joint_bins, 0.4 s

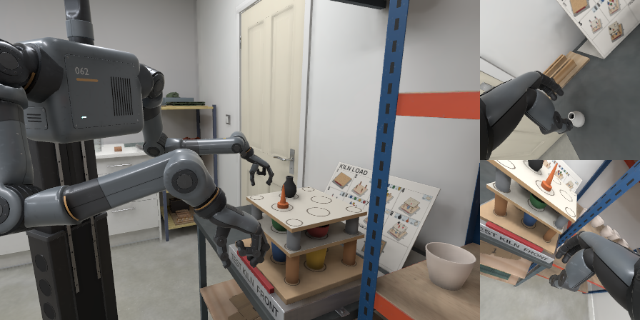R joints 14 13 -25 103 23 -71 -7, 558 -71 175, 0 0 -100, 77 64 0, 38, tips 17 20 124, 26 74 124, 6 74 125, -13 41 67. L joints -24 24 26 106 22 -57 18, 349 601 132, 1 -1 -100, -79 -61 0, 55, tips 16 -11 124, 27 -82 125, 6 -83 125, -13 -40 66. Torso joints 880. Base. Camera 782 -541 498, -42 88 -21, 90 43 0

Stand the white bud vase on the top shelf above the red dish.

128 128 128 128 128 128 128 100 128 128 128 128 128 128 128 128 128 128 128 128 134 121 124 103 118 149 129 147 128 128 128 128 128 128 128 128 128 128 128 128 128 128 128 128
